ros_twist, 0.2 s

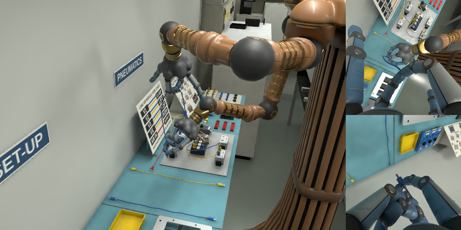R 583 233 268, 52 56 -65, 52 40 76, 0, tips 0 29 136, 12 0 179, 0 -24 90, -15 0 179. L 548 234 576, 1 -43 -90, -26 -87 41, 0, tips 0 6 162, 124 0 174, 0 -7 162, -116 0 177. Base. Camera 252 1447 1071, 22 -87 -44, -97 -26 2

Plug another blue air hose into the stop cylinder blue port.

right_twist: {linear: {x: 0.024, y: -0.207, z: 0.099}, angular: {x: -0.01, y: -0.04, z: 0.16}}
right_gripper: {position: 0.000}
right_thumb: {thumb_x: 0.000, thumb_y: 0.000, thumb_z: 0.000}
right_index: {index_x: 0.000, index_y: 0.000, index_z: 0.000}
right_middle: {middle_x: 0.000, middle_y: 0.000, middle_z: 0.000}
right_ring: {ring_x: 0.000, ring_y: 0.000, ring_z: 0.000}
left_twist: {linear: {x: 0.030, y: -0.193, z: 0.099}, angular: {x: -0.40, y: 0.01, z: -0.04}}
left_gripper: {position: 0.000}
left_thumb: {thumb_x: 0.000, thumb_y: 0.000, thumb_z: 0.000}
left_index: {index_x: 0.000, index_y: 0.000, index_z: 0.000}
left_middle: {middle_x: 0.000, middle_y: 0.000, middle_z: 0.000}
left_ring: {ring_x: 0.000, ring_y: 0.000, ring_z: 0.000}
cmd_vel: {linear: {x: 0.000, y: 0.000}, angular: {z: 0.00}}
